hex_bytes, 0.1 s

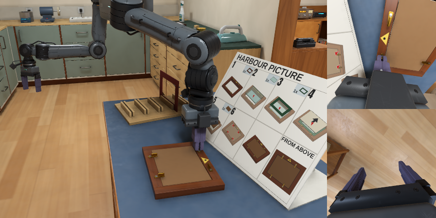R -724 529 1529, -2 99 -11, -88 3 48, 94. L 102 433 750, 0 100 0, -98 0 -20, 4. Base. Camera 1319, 0 39 92, 100 0 0

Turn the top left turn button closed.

800800800800800800000800800800800800800FFF800800800
